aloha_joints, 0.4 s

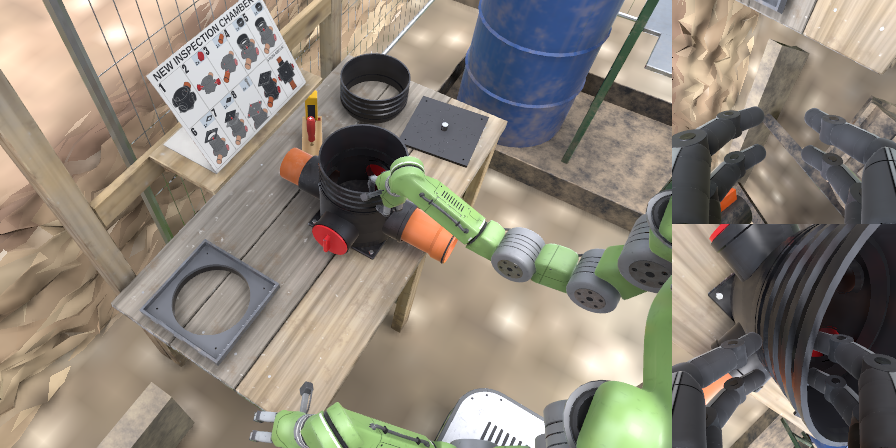R joints 2 16 44 49 18 -104 63, 683 -281 272, 37 -27 -89, 74 -49 46, 36, tips 18 -25 146, 18 26 147, -18 26 147, -18 -25 147. L joints 26 -10 50 88 44 -114 39, 552 396 322, 55 14 -82, -73 -39 -56, 33, tips 18 24 146, 18 -25 147, -18 -24 146, -18 24 147. Torso joints 690. Base. Camera 303 534 1474, 30 -46 -83, -84 -55 0
[0.456, -0.183, 0.868, 1.537, 0.770, -1.984, 0.688, 0.26, 0.018, 0.024, 0.146, 0.018, -0.025, 0.147, -0.018, -0.024, 0.146, -0.018, 0.024, 0.147, 0.031, 0.274, 0.770, 0.862, 0.308, -1.823, 1.092, 0.28, 0.018, -0.025, 0.146, 0.018, 0.026, 0.147, -0.018, 0.026, 0.147, -0.018, -0.025, 0.147, 0.690, 0.000, 0.000, 0.000]

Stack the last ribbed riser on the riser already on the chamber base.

[0.456, -0.183, 0.869, 1.537, 0.770, -1.985, 0.688, 0.26, 0.018, 0.024, 0.146, 0.018, -0.024, 0.147, -0.018, -0.024, 0.146, -0.018, 0.023, 0.146, 0.022, 0.258, 0.848, 0.877, 0.357, -1.929, 1.132, 0.29, 0.018, -0.026, 0.146, 0.018, 0.027, 0.147, -0.018, 0.027, 0.147, -0.018, -0.026, 0.147, 0.690, 0.000, 0.000, 0.000]
